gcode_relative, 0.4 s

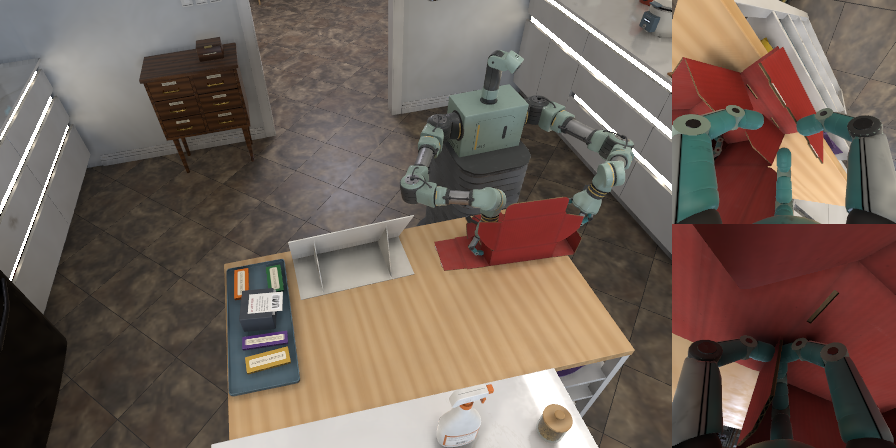R 563 -211 3, 21 -2 -98, 7 100 0, 4, tips 0 -19 129, 4 -3 132, -5 -3 132. L 570 87 81, -3 -35 -94, 9 93 -35, 43, tips 0 24 129, 29 -16 134, -28 -16 134. Base. Camera 1558 -893 1370, -69 9 -72, 21 97 -8

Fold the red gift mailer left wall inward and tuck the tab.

T1 G91 G1 X0.1 Y-0.4 Z-0.1 A0.0 B0.0 C0.0 S18.7
T2 G91 G1 X-0.7 Y-13.9 Z0.4 A-0.9 B-0.2 C0.0 S49.7
T2 M100 (thumb) 0.0 7.4 2.3
